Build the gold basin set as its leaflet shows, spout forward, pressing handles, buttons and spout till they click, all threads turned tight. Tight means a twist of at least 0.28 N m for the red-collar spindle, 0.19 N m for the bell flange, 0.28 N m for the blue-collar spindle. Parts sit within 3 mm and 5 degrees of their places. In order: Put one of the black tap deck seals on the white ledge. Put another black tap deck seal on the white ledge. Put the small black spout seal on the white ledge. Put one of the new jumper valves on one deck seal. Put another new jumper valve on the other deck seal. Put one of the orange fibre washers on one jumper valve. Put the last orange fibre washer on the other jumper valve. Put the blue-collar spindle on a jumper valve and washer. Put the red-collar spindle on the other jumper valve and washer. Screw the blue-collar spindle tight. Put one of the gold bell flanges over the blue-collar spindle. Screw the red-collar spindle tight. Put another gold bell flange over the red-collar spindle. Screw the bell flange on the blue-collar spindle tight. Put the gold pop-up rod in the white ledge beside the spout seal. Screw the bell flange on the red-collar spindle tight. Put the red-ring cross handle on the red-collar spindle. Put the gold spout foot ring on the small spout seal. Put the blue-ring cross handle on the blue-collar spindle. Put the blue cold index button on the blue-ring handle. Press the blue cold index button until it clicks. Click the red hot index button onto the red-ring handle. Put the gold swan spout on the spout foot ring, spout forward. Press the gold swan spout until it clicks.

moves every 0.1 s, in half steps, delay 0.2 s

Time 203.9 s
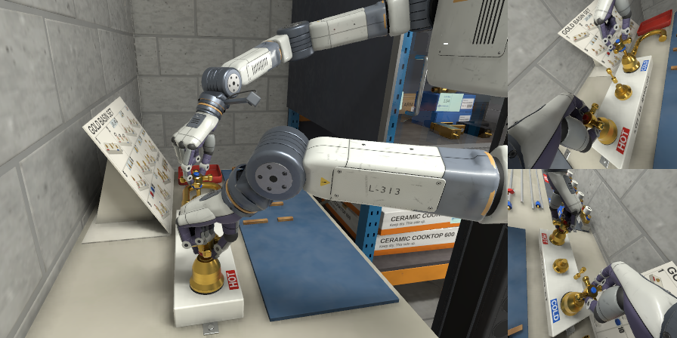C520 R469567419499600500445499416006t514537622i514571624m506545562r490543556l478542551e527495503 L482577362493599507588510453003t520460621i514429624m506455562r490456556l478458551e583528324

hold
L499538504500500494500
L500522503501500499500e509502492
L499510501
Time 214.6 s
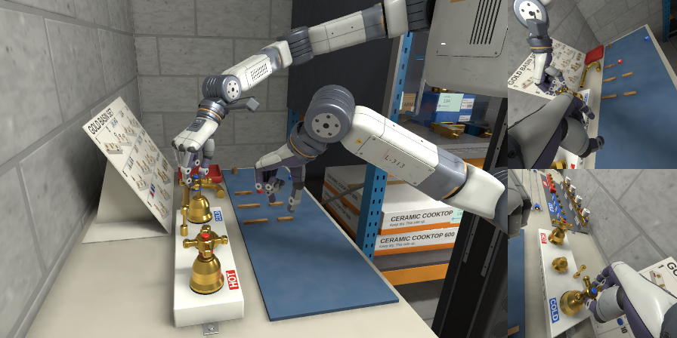C520 R468569421498600494446494416007t515536622i515570623m506545562r490543556l478542551e529498506 L514571398500600500567500426022t515479625i515427625m506457574r490460566l479461560e601553364

R510498501
R513502501 L500500500
R510504501
R504508501
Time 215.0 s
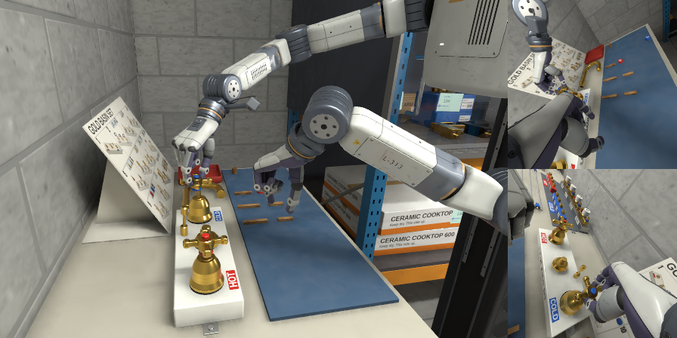C520 R469569421497600495446494416007t515536622i515570623m506545562r490543556l478542551e528496506 L513572398500600500567500426022t515479625i515427625m506457574r490460566l479461560e601553364

R500510500
R497512500
R499510499
R500506500
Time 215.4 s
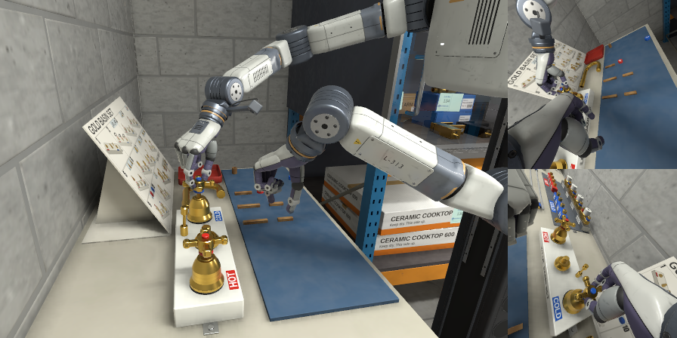C520 R469571421498600495446494416007t515536622i515570623m506545562r490543556l478542551e529497507 L513571398500600500567500426022t515479625i515427625m506457574r490460566l479461560e601553364

hold
hold
R500502500
hold
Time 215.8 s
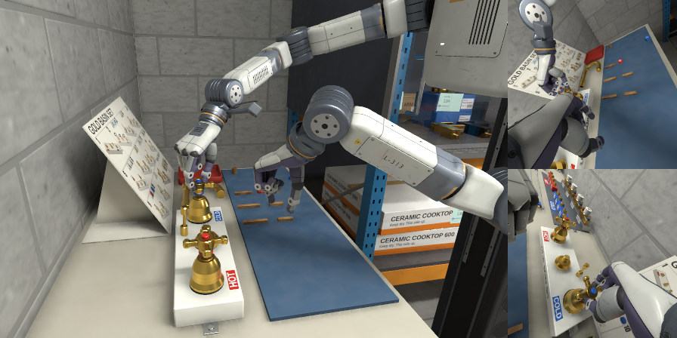C520 R469572421497600495446494416007t515536622i515570623m506545562r490543556l478542551e529498506 L514571398500600500567500426022t515479625i515427625m506457574r490460566l479461560e601553364

hold
R500504500
R500508500
R500514500
R500524500
R500534500
R500542500
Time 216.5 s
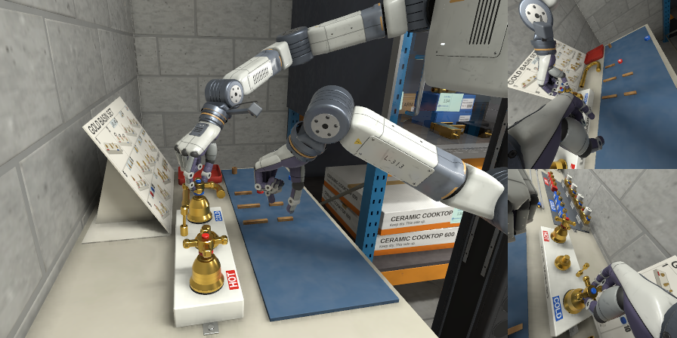C520 R469572421497600495446494416007t515536622i515570623m506545562r490543556l478542551e529498506 L514571398500600500567500426022t515479625i515427625m506457574r490460566l479461560e601553364

R500550500t507541474i511447471
R501554501
R501546499
R505532497
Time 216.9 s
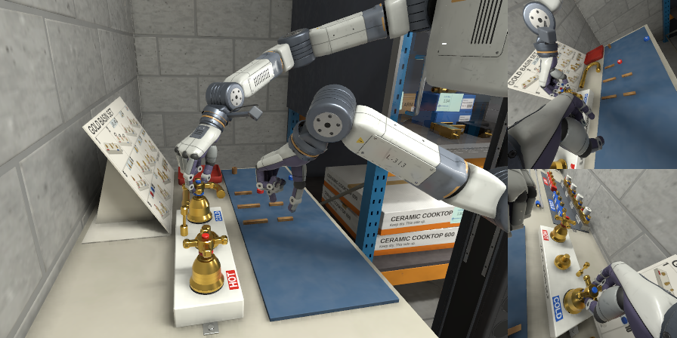C520 R469575421496600494446493416004t514538621i515569623m506545562r490543556l478542551e529500505 L514571398500600500567500426022t515479625i515427625m506457574r490460566l479461560e601553364

Rt508536477i512448470
R504532493
hold
hold
